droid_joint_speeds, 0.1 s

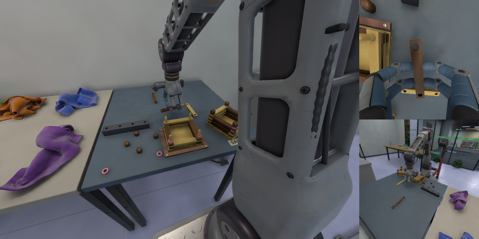R joints -3 15 109 0 56 -5, 802 21 48, 1 0 -100, 99 13 0, 14, tips 18 -17 129, 18 13 130, -18 15 130, -18 -16 130. Torso joints 192. Base. Head -20 39. Camera 330 161 376, 73 -27 -63, -34 -94 0

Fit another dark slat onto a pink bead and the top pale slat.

[-0.03, -0.15, -0.03, 0.02, 0.21, -0.60, 1.00, 0.000, 0.000, 0.000, 0.000, 0.000, 0.000, 0.000, 0.000, 0.000, 0.000, 0.000, 0.000, 0.000, 0.000, 0.000, 0.00, 0.00, 0.00]
